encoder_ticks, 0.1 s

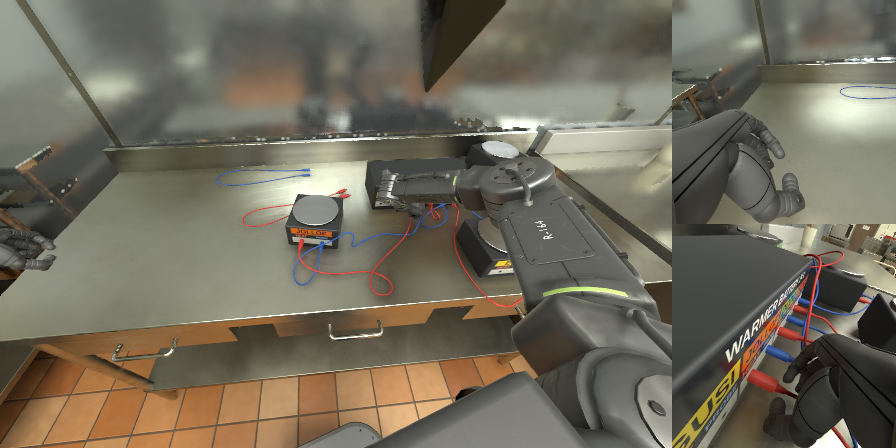R joints 88 43 -123 66 58 -71 155, 616 -456 22, 40 -11 -91, -27 -96 0, 10, tips 14 24 91, 15 55 91, 5 37 60, -8 34 52, -18 33 48. L joints 113 80 -116 102 86 -37 56, 562 362 209, 20 -51 -84, -94 -34 -2, 10, tips 15 -24 90, 14 -56 92, 5 -36 62, -9 -34 55, -18 -33 50. Torso joints 790. Base. Head -20 45. Camera 131 -27 563, 66 -24 -71, -34 -94 0
3052,2534,644,2803,2708,1239,3808,10,14,24,91,15,55,91,5,37,60,-8,34,52,-18,33,48,3336,2956,724,3214,3023,1625,2688,10,15,-24,90,14,-56,92,5,-36,62,-9,-34,55,-18,-33,50,790,0,0,2048,1821,2559

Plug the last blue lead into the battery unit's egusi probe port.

3052,2534,644,2803,2708,1239,3808,10,14,24,91,14,56,91,5,37,62,-8,34,56,-18,33,50,3336,2956,724,3214,3023,1625,2688,10,15,-24,90,14,-56,92,5,-36,62,-9,-34,55,-17,-33,49,790,0,0,2048,1823,2559
